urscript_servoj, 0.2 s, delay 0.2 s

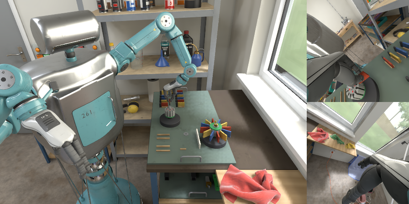R joints 81 58 -30 135 79 -116 60, 390 -266 1178, 0 0 -100, 100 0 0, 96, tips 15 -12 123, 21 106 124, 4 106 125. L joints -26 130 -23 108 -30 65 18, 229 452 930, -4 -2 -100, 81 58 -5, 0, tips 15 -39 124, 16 -55 125, 6 -45 63. Torso joints 317. Base. Camera 770 -412 1541, -52 68 -52, 81 58 -6
servoj([1.4085, 1.0088, -0.5214, 2.3532, 1.3792, -2.0162, 1.0546]) # right
rq_move(0) # right
set_thumb([0.015, -0.012, 0.123]) # right
set_index([0.021, 0.106, 0.124]) # right
set_middle([0.004, 0.106, 0.125]) # right
servoj([-0.4503, 2.2657, -0.4083, 1.8819, -0.5198, 1.1304, 0.3068]) # left
rq_move(255) # left
set_thumb([0.015, -0.039, 0.124]) # left
set_index([0.016, -0.055, 0.125]) # left
set_middle([0.006, -0.045, 0.063]) # left
set_torso([0.317])
set_base([0.000, 0.000, 0.0000])

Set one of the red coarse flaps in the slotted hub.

servoj([-0.5471, 2.2313, -0.3503, 1.8468, -0.5380, 1.1020, 0.3163]) # left
set_thumb([0.016, -0.048, 0.121]) # left
set_index([0.018, -0.047, 0.122]) # left
set_base([0.000, 0.000, 0.0001])
